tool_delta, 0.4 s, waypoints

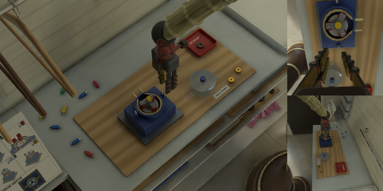R -7 1384 939, 0 100 -1, -64 1 77, 34. Camera 1563, -5 84 54, 100 7 0

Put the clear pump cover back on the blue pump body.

R359480549500499500500
